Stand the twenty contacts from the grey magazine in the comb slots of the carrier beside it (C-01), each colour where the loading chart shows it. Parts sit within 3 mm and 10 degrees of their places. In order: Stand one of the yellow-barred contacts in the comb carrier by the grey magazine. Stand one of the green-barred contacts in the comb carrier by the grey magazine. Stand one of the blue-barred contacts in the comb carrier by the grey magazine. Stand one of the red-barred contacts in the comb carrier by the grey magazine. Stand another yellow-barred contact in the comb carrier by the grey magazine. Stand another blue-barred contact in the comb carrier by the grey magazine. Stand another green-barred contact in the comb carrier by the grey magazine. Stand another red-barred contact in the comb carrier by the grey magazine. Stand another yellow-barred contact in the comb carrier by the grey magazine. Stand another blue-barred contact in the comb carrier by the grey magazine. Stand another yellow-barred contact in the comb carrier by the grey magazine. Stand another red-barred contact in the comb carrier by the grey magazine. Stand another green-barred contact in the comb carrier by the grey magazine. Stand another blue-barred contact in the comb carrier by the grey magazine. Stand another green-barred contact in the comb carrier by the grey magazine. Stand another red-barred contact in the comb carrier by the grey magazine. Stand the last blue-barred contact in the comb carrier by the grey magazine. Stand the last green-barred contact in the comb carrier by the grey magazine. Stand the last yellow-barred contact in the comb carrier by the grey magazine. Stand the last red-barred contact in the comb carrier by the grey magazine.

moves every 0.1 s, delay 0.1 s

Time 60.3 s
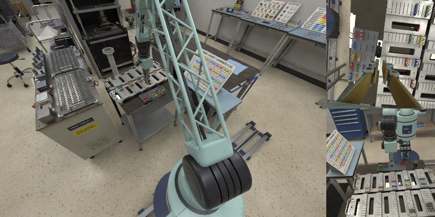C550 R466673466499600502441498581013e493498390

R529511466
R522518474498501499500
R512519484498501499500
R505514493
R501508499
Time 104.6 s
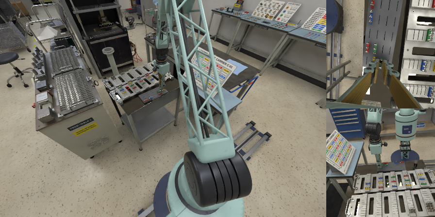C550 R495686471500600500443500582012e509508402

hold
hold
hold
R500499500
R500497500
R500488500
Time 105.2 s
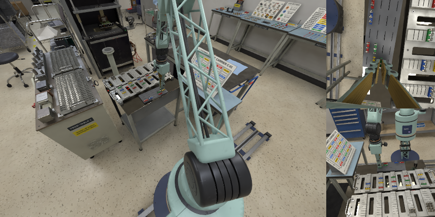C550 R495686471500600500443500582007e509507401

R500475500
R499467510
R498468527500499500500
R496478542499498500500
R495489551499498500500
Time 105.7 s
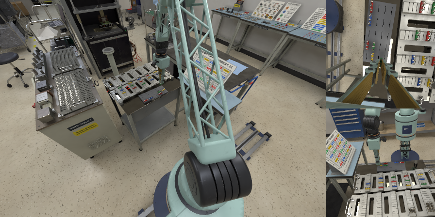C550 R494672479500600500442500582007e510504399

R495499556500498500500
R495503557502497500500
R495508553
R495514544503498501500
R497519531
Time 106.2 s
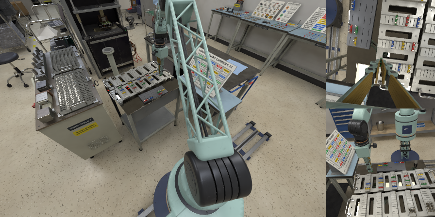C550 R491672507501600497439502579007e509526413

R499518516
R499512506
hold
hold
hold
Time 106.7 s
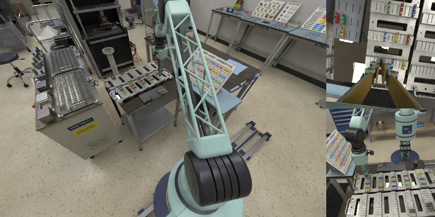C550 R491678513500600500438500579007e509530415

R500505500
R500508500
R500506501
R499502502
R499502503
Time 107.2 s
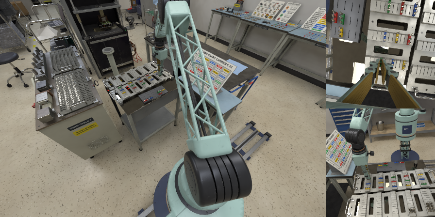C550 R491679514500600500438500579007e509532416

R498502502
R499503501
R500503500
R500504500
R500504499
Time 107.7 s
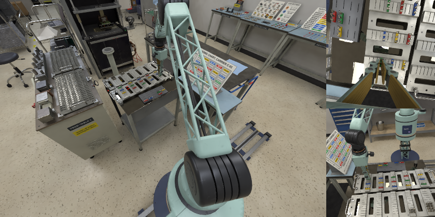C550 R490681514500600500438500579007e509533416

hold
hold
hold
R501500500500499500514
R501500500500499500506
